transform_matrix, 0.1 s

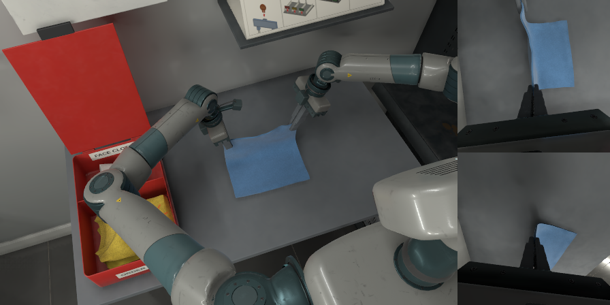R 662 -100 109, 3 32 -95, -99 -12 -7, 3. L 659 126 111, 5 -24 -97, -100 -1 -5, 3. Base. Camera -29 267 1126, 54 -11 -83, -28 -96 -6
right matrix: 0.135 -0.990 0.029 0.662 -0.939 -0.118 0.323 -0.100 -0.317 -0.071 -0.946 0.109; gripper: 0.003
left matrix: -0.005 -0.998 0.055 0.659 -0.971 -0.008 -0.241 0.126 0.241 -0.054 -0.969 0.111; gripper: 0.003
base: 0.000 0.000 0.000

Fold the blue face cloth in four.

right matrix: 0.144 -0.988 0.057 0.636 -0.936 -0.117 0.332 -0.100 -0.321 -0.101 -0.942 0.112; gripper: 0.001
left matrix: -0.023 -0.996 0.090 0.635 -0.970 0.001 -0.241 0.126 0.240 -0.093 -0.966 0.113; gripper: 0.000
